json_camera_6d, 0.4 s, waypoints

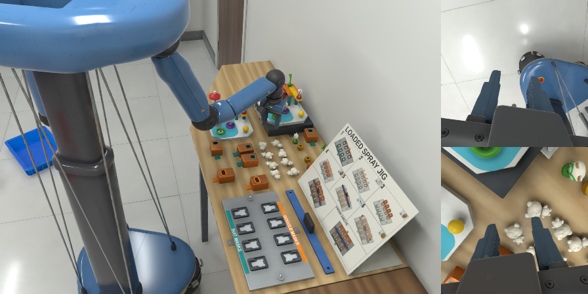R 211 -97 1662, 1 72 70, 89 31 -34, 44. L -727 -178 1801, -1 76 64, 99 10 -10, 37. Base. Camera 1894, 1 -76 -64
{"right": {"position": [0.211, -0.097, 1.662], "rotation": [0.464, -0.621, 0.632, 0.886, 0.313, -0.342], "gripper": 0.044}, "left": {"position": [-0.727, -0.178, 1.801], "rotation": [0.141, -0.636, 0.758, 0.990, 0.100, -0.100], "gripper": 0.037}, "base": [0.000, 0.000, 0.000]}

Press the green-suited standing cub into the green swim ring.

{"right": {"position": [0.323, -0.071, 1.672], "rotation": [0.616, -0.602, 0.508, 0.784, 0.408, -0.468], "gripper": 0.044}, "left": {"position": [-0.727, -0.178, 1.801], "rotation": [0.141, -0.636, 0.759, 0.990, 0.100, -0.100], "gripper": 0.037}, "base": [0.000, 0.000, 0.000]}
